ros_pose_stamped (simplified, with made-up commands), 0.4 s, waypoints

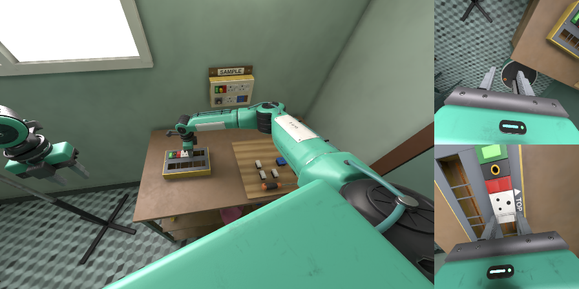R 648 -103 67, 0 0 -100, 95 -30 0, 43. L 495 278 317, 0 1 -100, -1 -100 -1, 48. Base. Head -24 49. Camera 122 -31 714, 60 -27 -75, -41 -91 0
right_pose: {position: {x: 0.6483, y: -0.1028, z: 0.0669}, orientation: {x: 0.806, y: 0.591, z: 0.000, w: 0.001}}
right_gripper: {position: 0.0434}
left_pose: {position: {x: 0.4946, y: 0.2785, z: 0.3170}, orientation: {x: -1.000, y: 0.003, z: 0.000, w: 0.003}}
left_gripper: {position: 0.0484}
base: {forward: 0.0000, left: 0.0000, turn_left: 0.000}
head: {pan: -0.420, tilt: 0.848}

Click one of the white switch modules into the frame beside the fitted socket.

right_pose: {position: {x: 0.6484, y: -0.1026, z: 0.0637}, orientation: {x: 0.804, y: 0.595, z: 0.000, w: -0.001}}
right_gripper: {position: 0.0584}
left_pose: {position: {x: 0.4969, y: 0.2788, z: 0.3162}, orientation: {x: -1.000, y: 0.003, z: 0.002, w: 0.000}}
base: {forward: 0.0001, left: 0.0001, turn_left: 0.000}
head: {pan: -0.418, tilt: 0.849}
